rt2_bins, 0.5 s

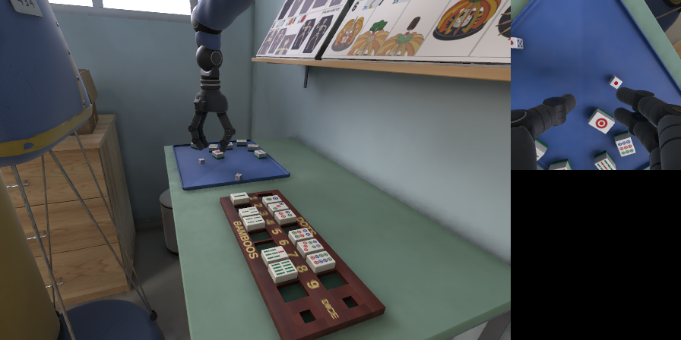R 492 167 872, 0 -1 -100, -78 62 -1, 51, tips 0 -38 177, 15 36 178, -15 36 179. Camera 405 -655 1141, 25 88 -40, 96 -26 3

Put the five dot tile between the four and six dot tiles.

0 105 220 127 128 129 92 169 128 128 128 128 128 128 128 128 128
